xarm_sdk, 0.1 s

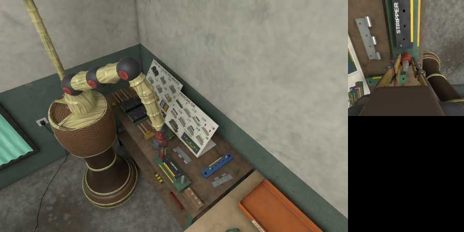R 424 -386 904, 0 1 -100, -98 -21 0, 30. Base. Camera 161 -1090 2173, 29 58 -76, 91 -41 3
arm.set_servo_cartesian([423.7, -385.5, 904.0, 179.8, 0.4, -77.6])
arm.set_gripper_position(194)
base.move(0.0, 0.0, 0.0)

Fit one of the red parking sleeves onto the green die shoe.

arm.set_servo_cartesian([422.7, -385.3, 900.5, 179.7, 0.3, -77.6])
arm.set_gripper_position(0)
base.move(0.0, 0.1, 0.0)
